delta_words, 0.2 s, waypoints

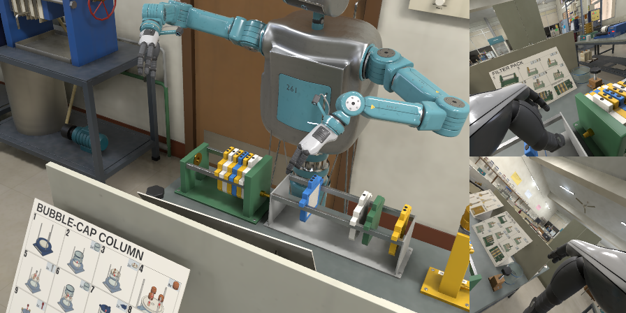R -243 610 1439, -3 88 -48, -7 -48 -87, 96, tips 15 -12 123, 21 106 124, 4 106 125. L 185 767 1186, -38 91 15, 51 7 86, 35, tips 15 -12 124, 15 -81 126, 7 -43 74. Base. Camera 961, 1 53 85, 100 -2 0

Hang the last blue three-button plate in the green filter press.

R up 1 tipaway 0i500500500m500500500 L right 39 down 8 near 24 tipnear 1 tipright 2 open 1t500501500i500500500m500500500 B500500500
